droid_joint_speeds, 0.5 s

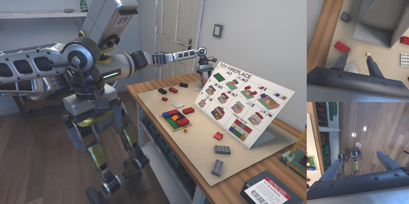R joints 136 49 -112 101 121 -98 48, 403 -233 284, 0 0 -100, 0 -100 0, 110. L joints 128 116 -108 81 -86 87 -51, 280 637 105, 44 -17 -88, -34 -94 1, 56. Torso joints 344. Base. Camera 741 -378 588, -59 62 -52, 72 69 1

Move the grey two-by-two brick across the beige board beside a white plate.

[0.00, 0.00, 0.00, 0.00, 0.00, 0.00, 0.00, 0.00, 0.00, -0.74, -1.09, -0.91, 1.38, -0.83, -0.67, 0.49, 0.002, 0.000, 0.000, 0.000]
